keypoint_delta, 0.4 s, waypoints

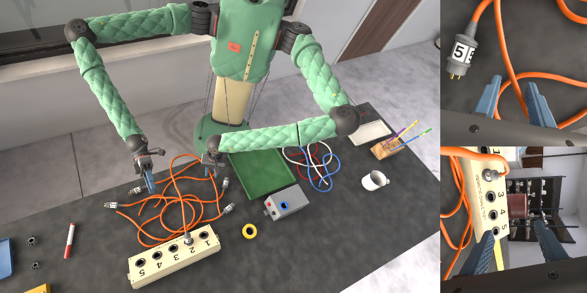R -168 961 353, 40 15 -90, 21 -97 -6, 56. L 80 1101 488, -2 97 -24, -99 0 10, 35. Camera 1986, 10 86 50, 99 -11 0

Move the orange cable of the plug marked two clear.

R500500500 L500498500505501499496501500
